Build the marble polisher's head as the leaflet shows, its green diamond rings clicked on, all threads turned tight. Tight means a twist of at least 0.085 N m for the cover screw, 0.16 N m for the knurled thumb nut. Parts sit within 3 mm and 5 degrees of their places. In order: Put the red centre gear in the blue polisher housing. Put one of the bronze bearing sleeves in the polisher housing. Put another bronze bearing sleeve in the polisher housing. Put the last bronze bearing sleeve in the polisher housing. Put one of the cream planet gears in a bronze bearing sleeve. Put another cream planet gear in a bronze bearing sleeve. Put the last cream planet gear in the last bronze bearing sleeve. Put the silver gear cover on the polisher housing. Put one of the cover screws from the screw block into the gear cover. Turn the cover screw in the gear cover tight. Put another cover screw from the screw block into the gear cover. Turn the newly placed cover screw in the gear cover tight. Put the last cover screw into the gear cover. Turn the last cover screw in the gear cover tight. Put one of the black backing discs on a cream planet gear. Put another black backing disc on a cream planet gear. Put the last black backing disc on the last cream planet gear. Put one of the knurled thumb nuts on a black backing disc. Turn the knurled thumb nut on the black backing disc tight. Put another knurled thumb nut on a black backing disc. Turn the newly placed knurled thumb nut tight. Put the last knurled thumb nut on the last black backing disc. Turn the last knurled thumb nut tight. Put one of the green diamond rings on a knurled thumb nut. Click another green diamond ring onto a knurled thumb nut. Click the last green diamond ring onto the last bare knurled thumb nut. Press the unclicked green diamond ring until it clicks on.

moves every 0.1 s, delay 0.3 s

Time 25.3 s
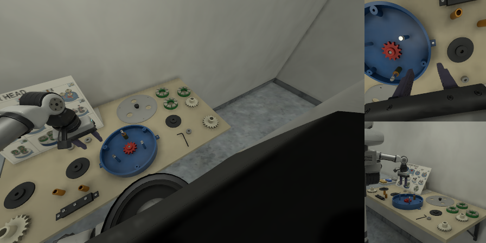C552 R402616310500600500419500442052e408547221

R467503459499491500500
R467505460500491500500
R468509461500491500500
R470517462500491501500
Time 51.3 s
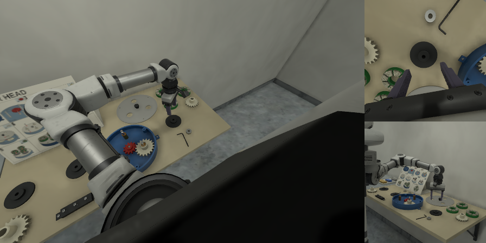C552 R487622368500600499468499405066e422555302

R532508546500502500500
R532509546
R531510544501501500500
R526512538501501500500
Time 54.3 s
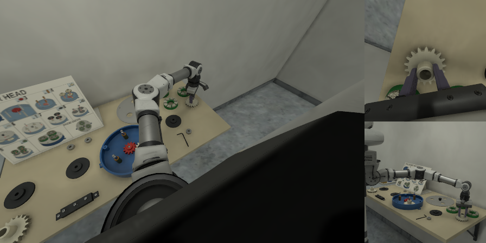C552 R517643408500600500464500407034e466573334

R479457484500501500500
R469465476500502500500
R463475471500502500500
R459485468500502500500
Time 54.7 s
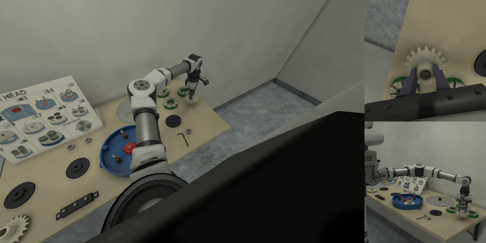C552 R515631407500600500464500407034e463567332

R458492466499503500500
R457495466499503500500
R457496466499503500500
R457496466
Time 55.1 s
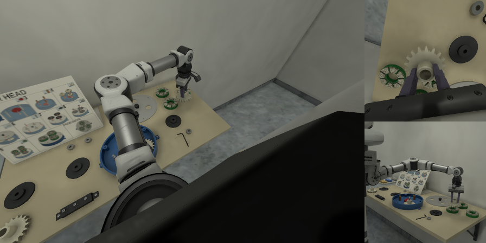C552 R500620395499600501461501408034e444559323

R457496466500502499500
R456496466500503499500
R456497466499503500500
R457496466499503500500
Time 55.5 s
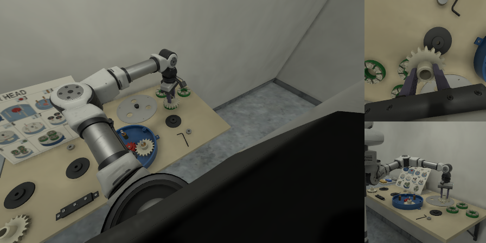C552 R482618381499600500457500410034e427556308

R458496466
R457496466500502500500
R457496466500503501500
R457497466499503501500
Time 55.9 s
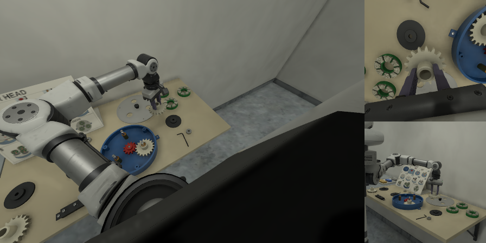C552 R463617367500600500453500411034e413555290

R457497467499502500500
R457498467500502500500
R459499467500503500500
R465502472
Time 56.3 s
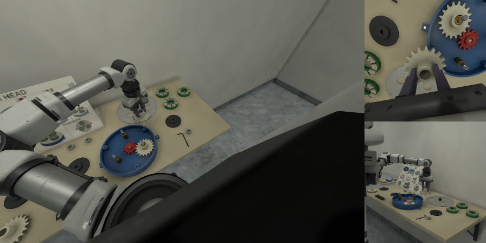C552 R444615352499600500450500413034e405555270

R472505478499501500500
R482507486
R491507493500501500500
R498505498
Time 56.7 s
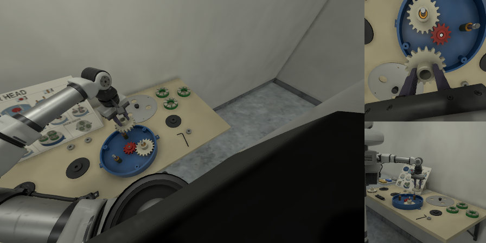C552 R427615339500600500447500415034e402556251

hold
hold
hold
R500501500
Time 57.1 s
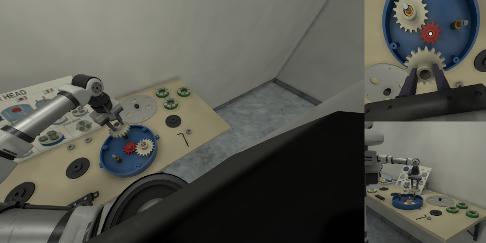C552 R422618335500600500446500416034e401558246

R501504500
R501507500
R501509501
R500514501
R500520500
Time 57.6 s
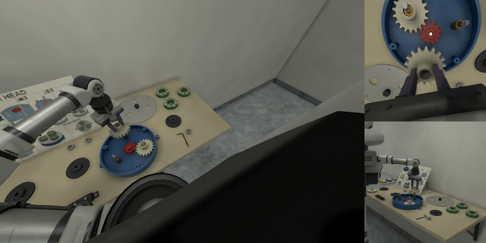C552 R422619335500600500446500416034e401558246

R500527500
R501530500
R501525500
R500518500
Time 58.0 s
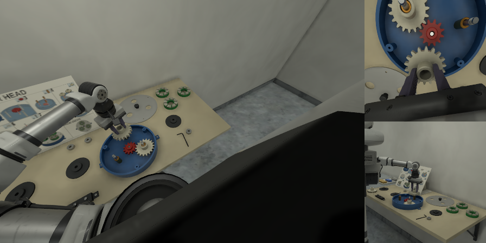C552 R422626335500600500446500416034e401561247

R500513500
R500509500
hold
R500501500
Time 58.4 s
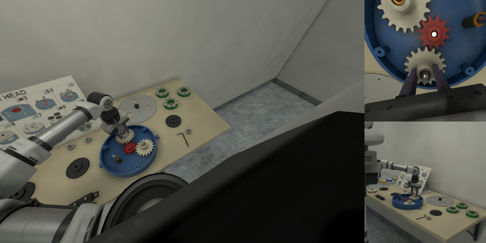C552 R422636335500600500446500416034e400566248

hold
hold
R500500500500500500516
hold
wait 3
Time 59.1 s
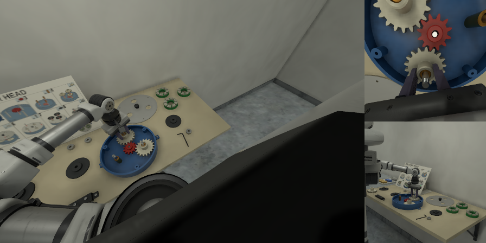C552 R422638335500600500446500416034e400567248

hold
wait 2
R500482499
R498464497
R491455489500499500500
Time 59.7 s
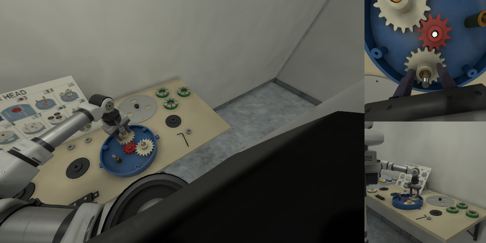C552 R422638335500600500446500416050e400568248

R484457480500497500516
R475469469500496500500
R469482461500496500500
R465494457500495500500
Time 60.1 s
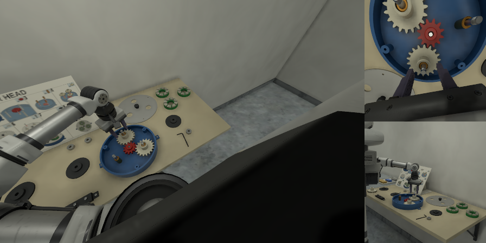C552 R422628334500600500446500416050e401561245

R464502456499495500500
R465506456499495500500
R465507457500495500500
R465506456500495500500
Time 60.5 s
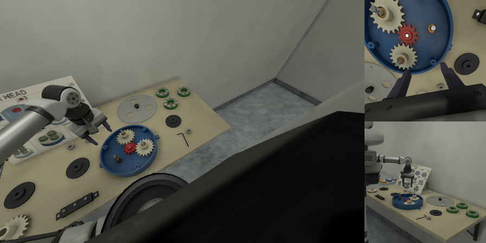C552 R408617318500600501452500412066e404557227

R464506456499495500500
R464507456499495500500
R465507457500495500500
R465506457500495501500
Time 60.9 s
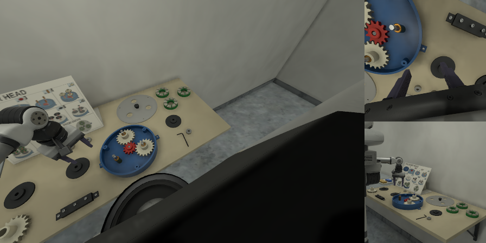C552 R393619299500600501459501409066e409560209

R465506456499495501500
R465506456499495500500
R465506456500495500500
R465506456500495500500
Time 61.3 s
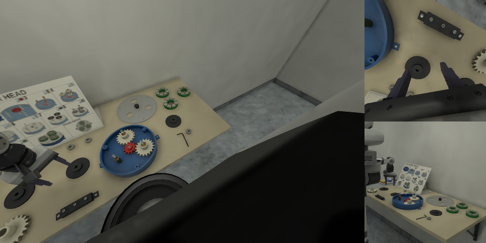C552 R378622281500600500466500406066e415562197

R465507456500496500500
R465508457500496501500
R465509458499495501500
R470511464499495500500
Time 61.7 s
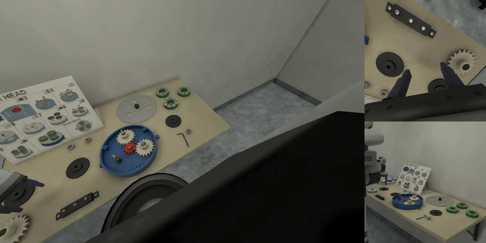C552 R363624262500600500473500404066e419565191

R477513471500497500500
R486512482500498501500
R493509492
R498505498
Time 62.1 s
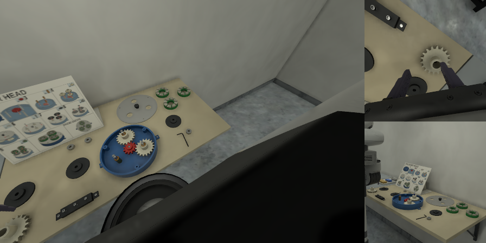C552 R348628245500600500479500402066e420567189

hold
R500500500
hold
R500502500e498506501
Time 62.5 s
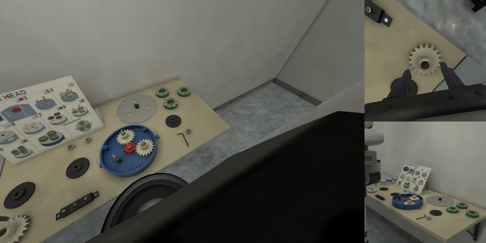C552 R344632240500600500481500402066e420570189

R500510501e498510501
R500519502e500510500
R500522501
R500518500
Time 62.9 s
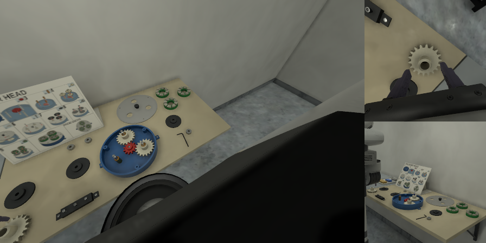C552 R344634240500600500481500402066e420571189

R500512500
R500508500
R500505500
hold
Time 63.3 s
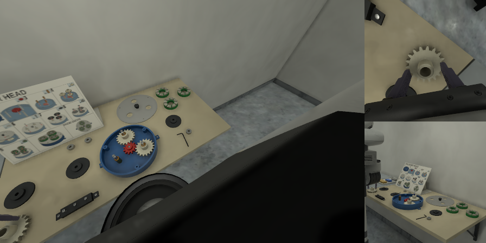C552 R344641240500600500481500402066e420575189

hold
R500500500500500500460
R500500500500500500460
R500500500500500500460
R500500500500500500460
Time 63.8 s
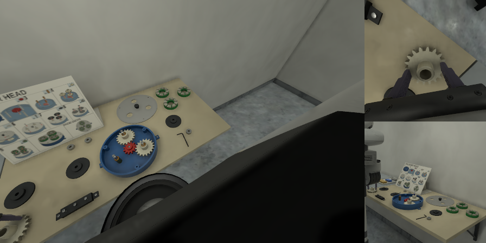C552 R344643240499600500481500402066e420576190

R500500500500500500460
R500500500500500500464
hold
hold
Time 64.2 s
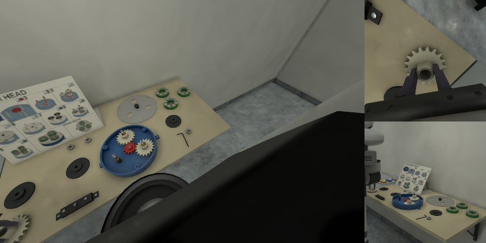C552 R344643240500600500481500402035e420576190

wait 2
R502483502
R506467505
R517461514
R529466523
R537474529
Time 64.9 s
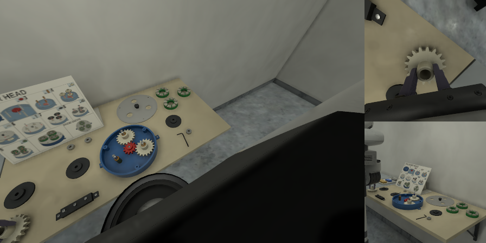C552 R345639240499600500481500402035e420575189

R540482532500499499500
R542488534
R542491535
R543492535
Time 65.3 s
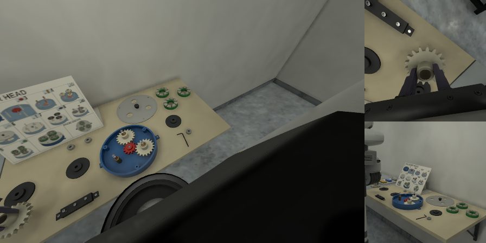C552 R357626250499600500481500402035e423566187

R543492535
R542492534
R542492535501499500500
R543492535
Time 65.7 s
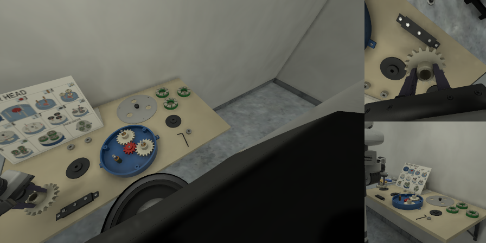C552 R376622265500600499482499402035e423562187

R543492534
R542492534500500499500
R542492535
R542494535
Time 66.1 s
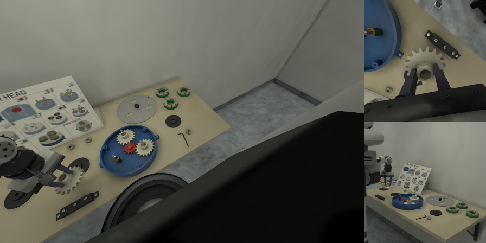C552 R394619279499600500483500401035e420559191

R542496534500499500500
R536499529
R528502522
R517505514
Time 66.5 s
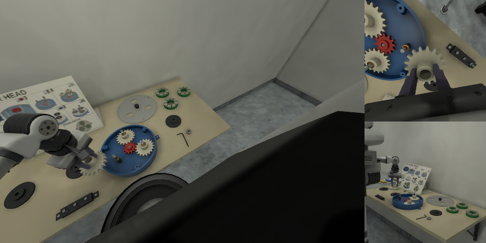C552 R412616294499600500483499401035e414555202

R509506507
R503504503
hold
hold
